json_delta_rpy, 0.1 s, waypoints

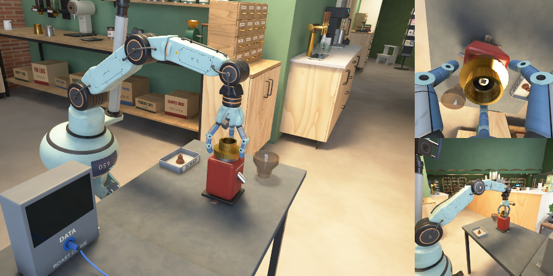R 614 5 182, 0 -1 -100, -97 24 0, 101, tips 0 -59 147, 51 29 147, -51 29 147. Base. Camera 1003 -848 626, -44 80 -40, 86 50 5

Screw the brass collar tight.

{"arm": {"position": {"x": -0.2, "y": -0.1, "z": -0.2}, "rotation": {"roll": 0.0, "pitch": 0.0, "yaw": 0.1}, "grip": 0.66, "thumb": {"thumb_x": 0.0, "thumb_y": 7.0, "thumb_z": 0.0}, "index": {"index_x": -5.0, "index_y": -2.0, "index_z": 0.0}, "middle": {"middle_x": 5.0, "middle_y": -3.0, "middle_z": 0.0}}, "base": {"forward": 0.2, "left": 0.4, "turn_left": 0.0}}
